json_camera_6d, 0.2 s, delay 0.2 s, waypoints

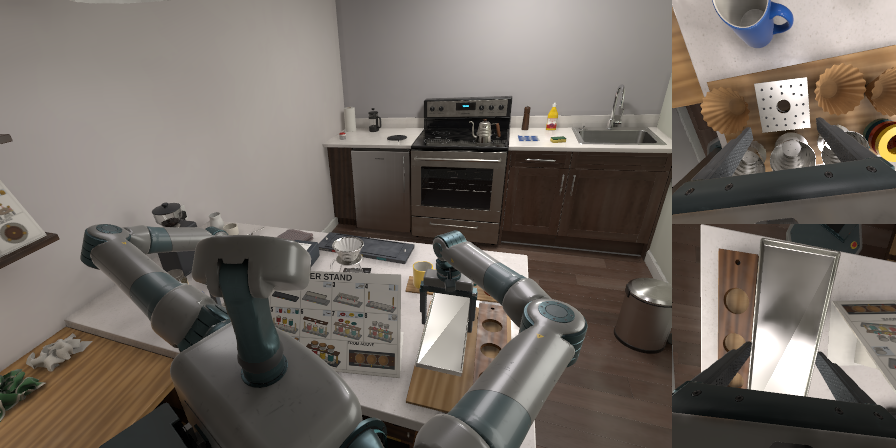R 322 288 1117, 9 89 45, -93 -8 37, 117. L -371 278 1374, 10 89 44, 42 -44 80, 118. Base. Camera 923, -10 -89 -45
{"right": {"position": [0.322, 0.288, 1.117], "rotation": [-0.363, 0.448, -0.817, -0.927, -0.085, 0.366], "gripper": 0.117}, "left": {"position": [-0.371, 0.278, 1.374], "rotation": [-0.904, -0.103, 0.415, 0.416, -0.440, 0.796], "gripper": 0.118}, "base": [0.000, 0.000, 0.000]}

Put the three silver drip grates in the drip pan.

{"right": {"position": [0.323, 0.287, 1.116], "rotation": [-0.363, 0.450, -0.816, -0.927, -0.082, 0.367], "gripper": 0.107}, "left": {"position": [-0.375, 0.280, 1.379], "rotation": [-0.900, -0.112, 0.422, 0.425, -0.442, 0.790], "gripper": 0.118}, "base": [0.000, 0.000, 0.000]}
